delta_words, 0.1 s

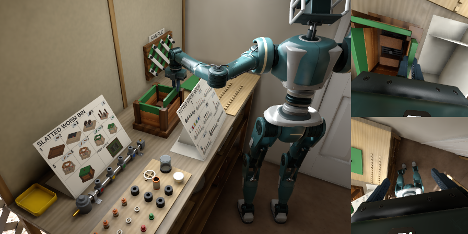R 745 504 1641, 0 100 0, 100 0 -1, 110. L -6 774 1315, 0 100 0, 91 0 -42, 11. Base. Camera 1835, -1 59 80, 100 1 0

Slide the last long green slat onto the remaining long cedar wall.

R right 0 L down 9 tipaway 0 close 11 B500500500
